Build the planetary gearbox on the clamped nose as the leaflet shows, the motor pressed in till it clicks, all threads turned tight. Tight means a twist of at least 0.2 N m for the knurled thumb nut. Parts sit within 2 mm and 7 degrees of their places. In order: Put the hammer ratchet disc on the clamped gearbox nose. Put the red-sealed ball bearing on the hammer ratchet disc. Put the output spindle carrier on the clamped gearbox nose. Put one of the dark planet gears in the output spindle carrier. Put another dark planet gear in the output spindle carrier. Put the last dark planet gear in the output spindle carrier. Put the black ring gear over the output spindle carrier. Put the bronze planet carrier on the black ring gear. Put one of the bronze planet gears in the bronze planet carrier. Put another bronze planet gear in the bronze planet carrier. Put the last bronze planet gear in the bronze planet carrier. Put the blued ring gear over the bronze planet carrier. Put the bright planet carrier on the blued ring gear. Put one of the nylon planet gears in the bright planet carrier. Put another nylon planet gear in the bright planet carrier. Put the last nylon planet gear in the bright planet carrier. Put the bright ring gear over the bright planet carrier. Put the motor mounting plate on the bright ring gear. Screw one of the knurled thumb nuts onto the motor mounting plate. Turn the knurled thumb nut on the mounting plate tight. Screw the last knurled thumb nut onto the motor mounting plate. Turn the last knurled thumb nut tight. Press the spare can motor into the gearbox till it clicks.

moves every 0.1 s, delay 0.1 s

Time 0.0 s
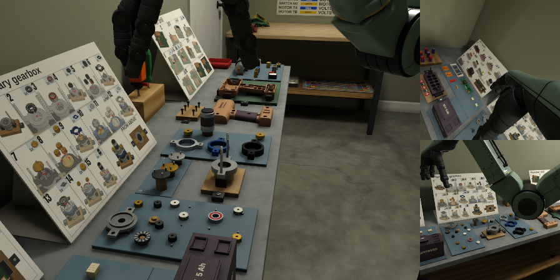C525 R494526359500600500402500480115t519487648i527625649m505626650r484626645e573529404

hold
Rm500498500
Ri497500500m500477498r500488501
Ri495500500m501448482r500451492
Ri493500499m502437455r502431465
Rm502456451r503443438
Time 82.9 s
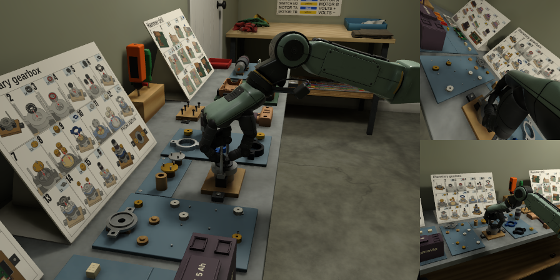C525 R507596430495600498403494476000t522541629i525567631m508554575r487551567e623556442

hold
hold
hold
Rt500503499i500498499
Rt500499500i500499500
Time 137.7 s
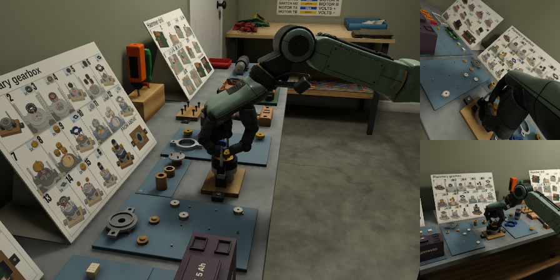C525 R507592429494600498401494485002t522541628i524570630m508554576r487552568e624556442

hold
hold
R500500501
hold
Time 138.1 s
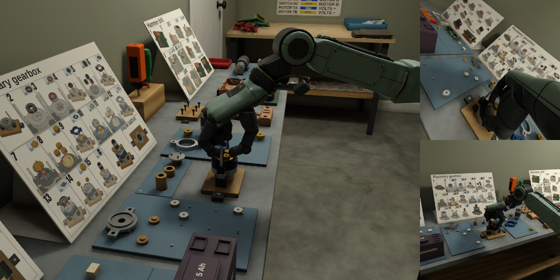C525 R507594429494600498401494485002t522541628i524570630m508554576r487552568e624556442

R500500500
Rt501503499i501497499
Rt500501500i500499500
Rt500499500i500501500
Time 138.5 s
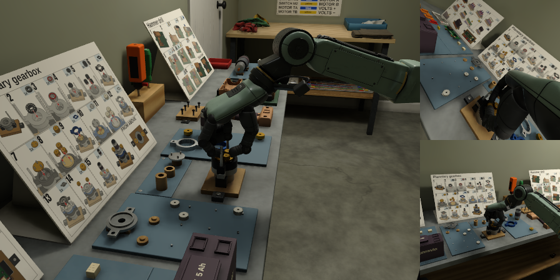C525 R507594430494600498401494485002t522541629i525569630m508554576r487552568e624556442

hold
Rt500498500i500502500
Ri499503500m500499506r500498505
Rm500498509r500499506
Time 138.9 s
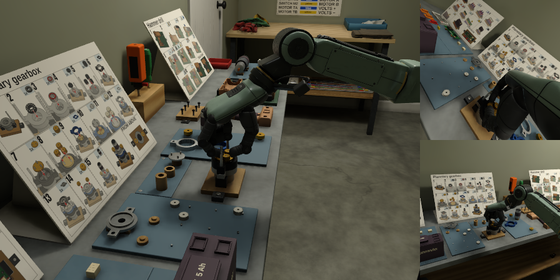C525 R507594430494600498401494485004t522539629i525571630m508554576r487552568e624556442

Rm500498509r500499506
R500497500i500501500m500500507r500499506
R500484500m500500503r500498505
R500470500m500500503r500498504
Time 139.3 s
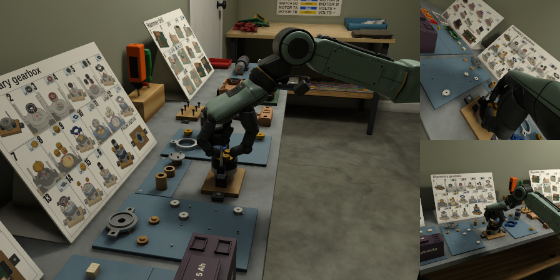C525 R507593430494600498401494485005t522538629i524573630m508552587r487550577e624556442

R500466500r500499502
R500469500
R500481500
R500494500
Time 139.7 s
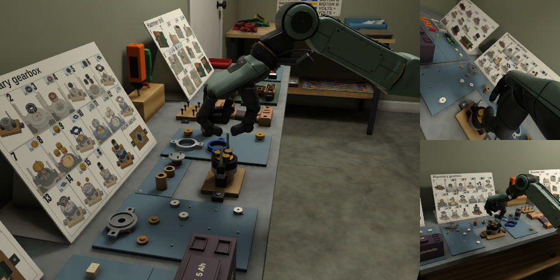C525 R507579430493600498401493485005t522538629i524574630m508552589r487548580e620555442

hold
hold
hold
Rt500497505i499504506m499501505
Rt500484516i497521518m498506526
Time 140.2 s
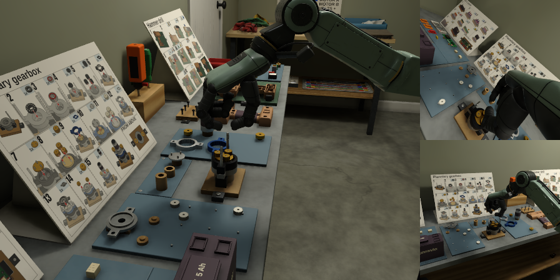C525 R507578430494600498401494485007t522538630i524575632m508552591r487548580e620555442

Rt499465519i503538519m498532550
Rt498457512i506538510m499559551
Rt499467503i505525501m502558530
Rt498484498i505510499m502541508
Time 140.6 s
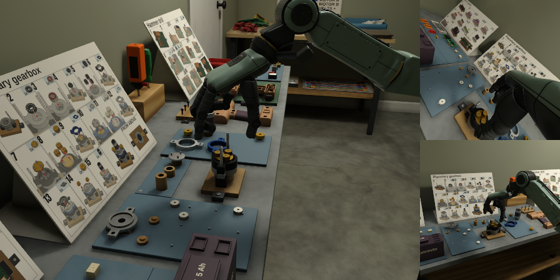C525 R507578430494600498401494485102t521493649i527620650m507606650r487548580e620555442

Rt499494499i503505499m502519500
hold
hold
R499497508500505500500t500502501i501499500m500499500
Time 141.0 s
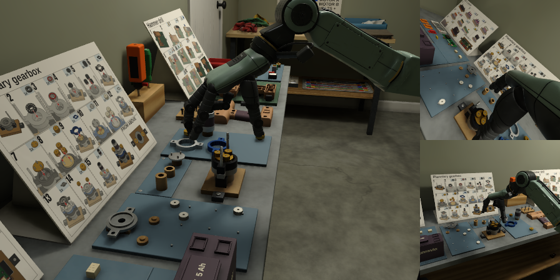C525 R507578430494600498401494485115t520487647i530623650m509625650r487548580e620555442

R499494517500511499500t500505501i501495500m500495500
R498498523500516499500t500508501i500493500m500491500
R498504526500518499500t500510501i500494499m500490500
R498508526500518499500t500510501i500496498m500490500
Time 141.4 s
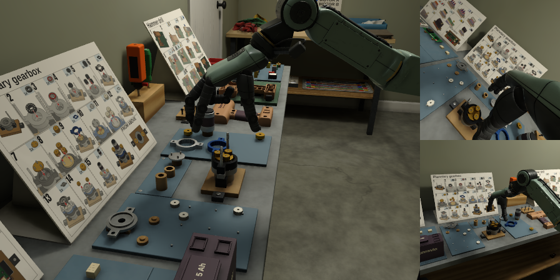C525 R507578439495600499400495506101t520494648i530613651m509616650r487548580e620555442

R498510526500518499500t500506500i500495499m500490500
R498511526500518499500t500504499i500493500m500489500
R498512526500518499500t500503498i500491500m500489500
R498513526501518498500t500507500i500490500m500495500
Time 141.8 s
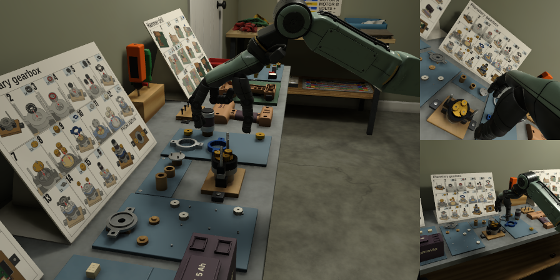C525 R506583450496600499406497533081t520503649i530605650m508602650r487548580e619555443

R498514526501518498500t500509500i500497500m500495500
R498515526501518499500t500509500i500497500
R498517526500518499500t500501500
R498518526500517499500t500503499i500495499m500496499r500501497
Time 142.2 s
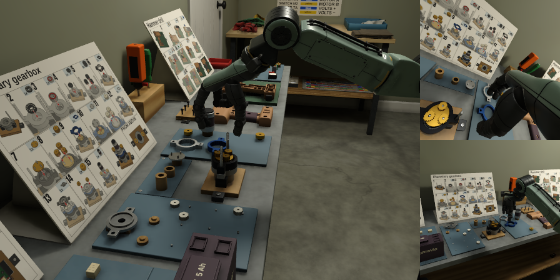C525 R505590462499600499419499558067t520512649i530599650m508598650r487548580e616555443

R498520525501517499500t500501500i500499500m499500500r500500501
R498520520501514499500t500501500i500499500r500500501
R499519514501510499500t500502500i500501500m500502500
R500512507
